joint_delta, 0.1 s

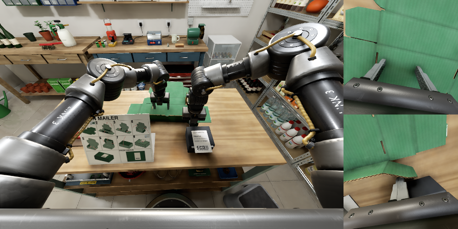R joints 106 11 -123 102 -58 10 3, 501 -108 904, 0 0 -100, -6 -100 0, 0. L joints 94 -4 -121 49 -63 16 -35, 672 68 876, 14 -1 -99, -6 -100 0, 79. Torso joints 726. Base. Head 0 49. Camera 125 -1 1420, 66 0 -75, 0 -100 0

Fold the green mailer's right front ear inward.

R476500483472514487475500 L487494492484509503492500 B500500500 E500500
